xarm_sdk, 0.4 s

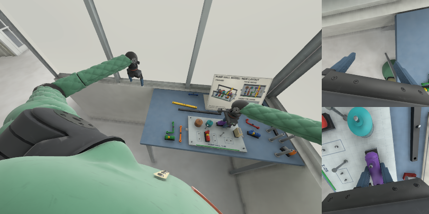R 709 -165 44, 0 0 -100, 93 38 0, 30. L 658 590 169, 0 0 -100, 0 -100 0, 110. Base. Camera 129 42 753, 54 31 -78, 50 -86 0
right.set_servo_cartesian([708.8, -165.2, 44.4, 179.9, -0.2, 112.3])
right.set_gripper_position(228)
left.set_servo_cartesian([658.4, 589.7, 169.0, 179.9, 0.2, -0.1])
left.set_gripper_position(850)
base.move(0.0, 0.0, 0.0)

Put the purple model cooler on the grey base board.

right.set_servo_cartesian([709.3, -166.5, 45.0, 179.8, -0.2, 112.3])
right.set_gripper_position(147)
left.set_servo_cartesian([658.2, 589.4, 169.4, 180.0, 0.1, -0.1])
